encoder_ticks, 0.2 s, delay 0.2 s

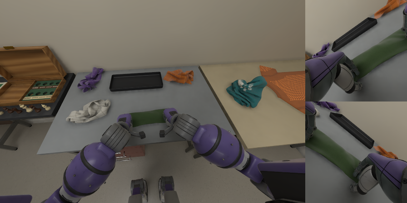R joints 25 36 -44 130 0 -79 49, 364 -105 818, 1 0 -100, 99 10 1, 21, tips 15 29 124, 21 65 125, 4 65 125, -13 65 122. L joints 16 23 -37 131 -14 -86 48, 353 95 819, 1 -1 -100, -99 -10 -1, 20, tips 15 -29 124, 21 -64 125, 4 -64 125, -13 -65 122. Torso joints 464. Base. Head -5 55. Camera 143 -6 1341, 57 -5 -82, -9 -100 0
2337,2459,1547,3527,2047,1146,2611,21,15,29,124,21,65,125,4,65,125,-13,65,122,2233,2310,1622,3533,1894,1071,2598,20,15,-29,124,21,-64,125,4,-64,125,-13,-65,122,464,0,0,2048,1992,2673

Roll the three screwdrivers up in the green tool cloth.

2313,2468,1545,3559,2054,1114,2614,21,15,29,124,21,65,125,4,66,126,-13,65,122,2208,2310,1617,3561,1896,1040,2595,21,15,-29,124,21,-64,125,4,-64,125,-13,-65,121,464,0,0,2048,1992,2673
